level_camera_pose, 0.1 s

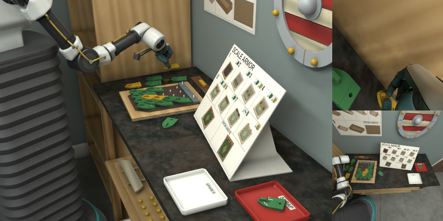R -19 702 1871, 47 86 18, -26 -6 96, 0, tips 17 36 106, 19 55 108, 7 44 66, -10 41 60, -21 40 54. Base. Camera 748, -2 44 90, 100 4 0
R495675718547586518474494596000t500500500i500500500m500500500r500500500l500500500 B500500500

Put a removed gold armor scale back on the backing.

R494674713545587518474493596000t500502499i500498499
